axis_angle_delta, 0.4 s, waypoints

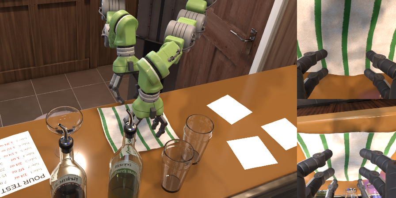R 579 94 1129, 32 28 -91, -65 76 0, 45, tips 18 -31 147, 18 30 146, -18 30 146, -18 -30 146. L 697 196 1110, -1 0 -100, -65 76 1, 65, tips 18 41 147, 18 -41 147, -18 -41 147, -18 41 147. Camera 1470 397 1894, -75 -20 -63, -33 94 11

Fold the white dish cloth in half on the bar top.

right position: 0.1 0.0 0.1; rotation: -0.03 -0.01 -1.00 0.5; gripper: 4.5; thumb: 0.0 0.0 0.0; index: 0.0 0.1 0.0; middle: 0.0 0.1 0.0; ring: 0.0 -0.1 0.0
left position: 0.1 0.3 -1.0; rotation: -0.50 -0.86 0.01 0.2; gripper: 5.4; thumb: 0.0 -0.6 0.0; index: 0.0 0.5 0.0; middle: 0.0 0.6 0.0; ring: 0.0 -0.6 0.0
